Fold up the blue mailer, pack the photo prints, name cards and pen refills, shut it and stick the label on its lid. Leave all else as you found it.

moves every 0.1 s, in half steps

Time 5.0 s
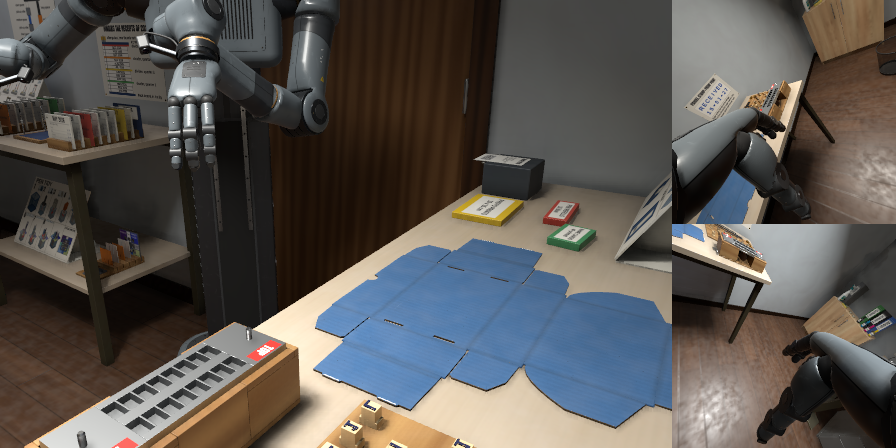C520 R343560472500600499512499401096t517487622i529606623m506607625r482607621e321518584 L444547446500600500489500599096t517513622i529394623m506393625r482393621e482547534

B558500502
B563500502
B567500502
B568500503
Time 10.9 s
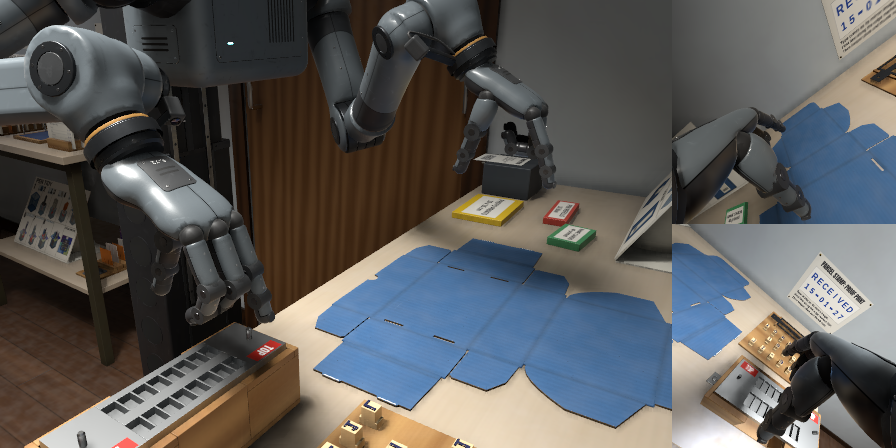C520 R469560356500600500584500446079t517487622i529605624m506561609r486565615e369518410 L553547416500600500416500555071t517513622i529395624m506456575r487460567e510547502

Rm500483466r501474456
hold
Rr500499493
Rm500500498r500500495
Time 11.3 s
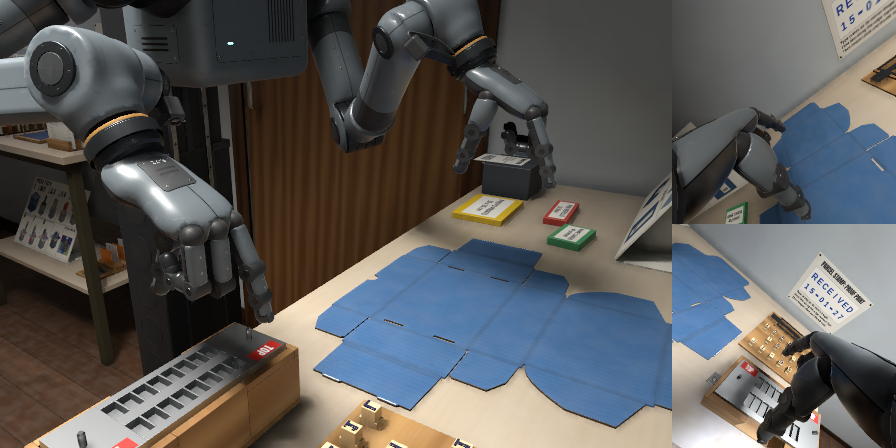C520 R469560356500600500584500446071t517487622i529605624m506544576r487539571e369518410 L553547416500600500416500555071t517513622i529395624m506456575r487460567e510547502

R511502512500492500500t500505502i499490502m500500499r500501496 L507506508500506500500t500495502i499510502e509504516
R533506529500480500500t500511502i498484500 L516518521497518499500t500489502i498516500e526508545
R548508544500472500500t500511501i499485497 L526526533495526499500t500489501i499515497e535508570
R554510550500470500500t500510500i499489491 L530528536495528499500t500490500i499511491e538504578
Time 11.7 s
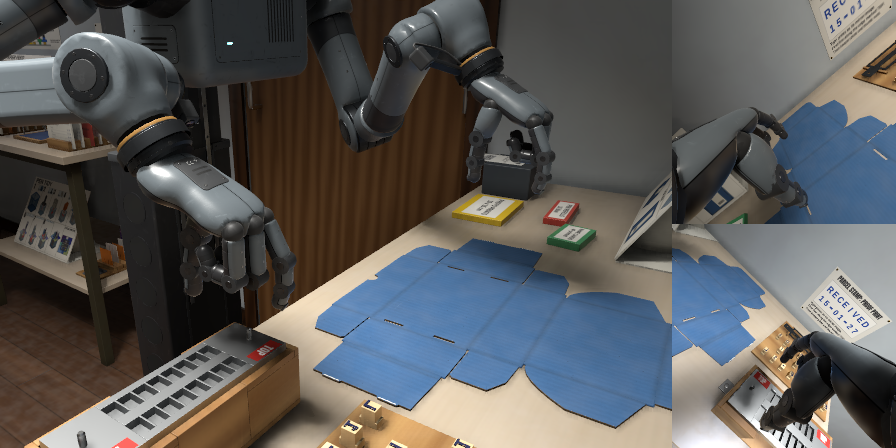C520 R476562362500600500591500459051t517498624i527587622m506544575r487540567e370518407 L557551421501600498425502566051t517502624i527413622m506456575r487460567e514548510

R554510550500468500500t500509495i499489485 L530528536495528499500t500491495i499511485e532502572
R553510548500468500500t500512488i499489488 L526528533496528498500t500488488i499511488e518502563
R552512546502468499500t500512485i499491494 L526526533496528498500t500488485i499509494
R552512546502468499500t500511489i500497499 L526526533495526499500t500489489i500503499
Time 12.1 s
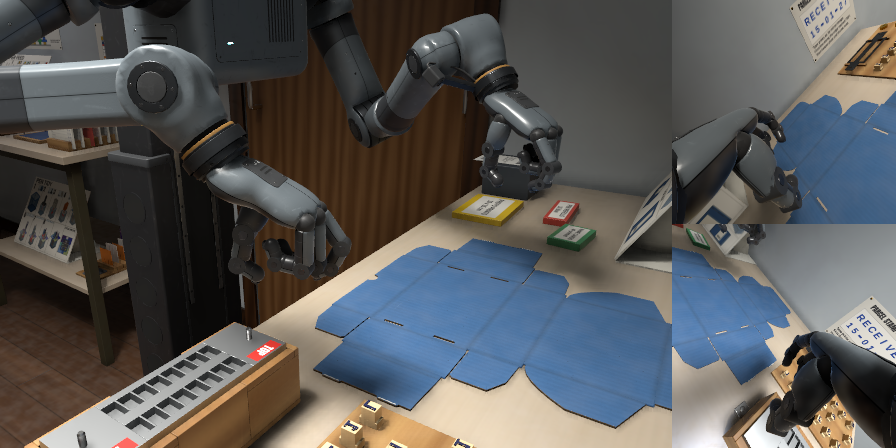C520 R488565373500600500598500482029t517514611i526574609m506544575r487540567e376518398 L563557428502600495440506580029t517486611i526426609m506456575r487460567e519549525

R552510546500470500500t500502500i500498499r500500499 L529528534495526499500t500498500i500502499
R551508549500470500500t500507501i499490497m500500498r500500498 L529528534495528499500t500493501i499510497m500500498r500500498
R551510549502468499500t500502498i500499500m500500501r500500499 L529528534496528500500t500498498i500501500m500501500r500500499
R552512546502468499500t500500496m500500501 L527528535497528499500t500500496m500500501
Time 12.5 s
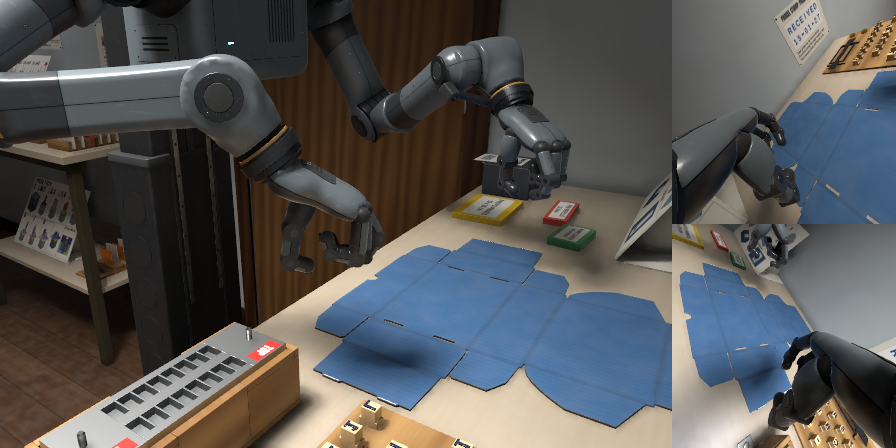C520 R498566382500600500600500502021t517519610i526568608m506544574r487540566e385519390 L568562434502600491455509589020t517481610i526432607m506456574r487460566e520548535

R554510545500468500500t500498497m500500501r500500501 L527528535496528498500t500502497m500500501r500500501
R552510546500470500500t500501499i500499500 L529526534495526499500t500499499i500501500
R553510548502470499500t501509499i500492498m500500498r500500499 L531526533495526499500t500491499i499508498m500500498r500500499
R553510548502468499500t500501500i500501500m500500499r500499500 L529528534495528499500t500499500i500499500m500499500r500500501
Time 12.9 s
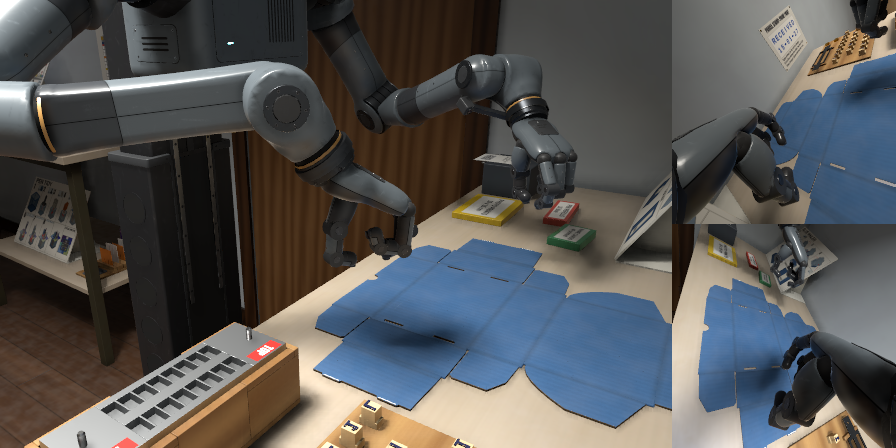C520 R511569393500600500596500528017t518522607i526568608m506544574r487540566e397523383 L575569442501599487478513597017t517478607i526432608m506456574r487460566e523545544

R553508548502468499500t500500501i500503501m500500501r500500501 L529528534495528499500t500500501i500497501m500500501r500500501
R553510548502468499500m500500501r500500501 L529526534496526498500m500500501r500500501
R552510546499470498500t500499500 L529526534496526498500t500501500
R552510546499470498500 L529528534495528499500
